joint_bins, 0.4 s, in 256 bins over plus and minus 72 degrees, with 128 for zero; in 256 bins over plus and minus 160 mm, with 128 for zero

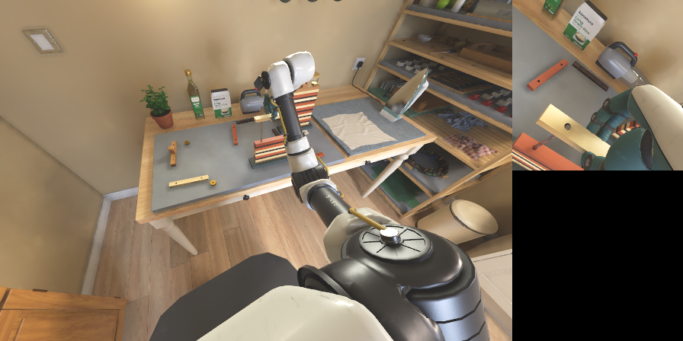R joints 46 24 99 19 -105 8, 564 -381 289, -1 -2 -100, 99 -14 -1, 17, tips 15 31 124, 24 63 125, 6 63 125, -10 43 56, -22 42 51. Torso joints 341. Base. Head -29 49. Camera 80 -41 666, 55 -31 -78, -48 -88 2

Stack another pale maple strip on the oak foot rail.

123 128 128 128 133 129 6 128 128 128 128 128 128 128 128 128 128 128 128 128 128 128 128 128 128 128 128 128
